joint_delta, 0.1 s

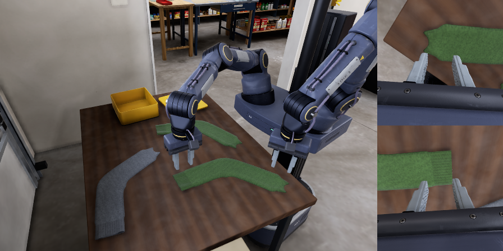R joints -20 78 16 28 -34 84 -50, 641 40 87, 0 0 -100, 99 -16 0, 39. L joints -12 22 -17 118 -21 42 36, 387 239 88, 0 0 -100, 40 -91 0, 40. Torso joints 449. Base. Camera 950 507 631, -47 -67 -57, -81 58 -1

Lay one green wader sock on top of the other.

R505506498511499483503500 L507520498505499474500500 B500500500
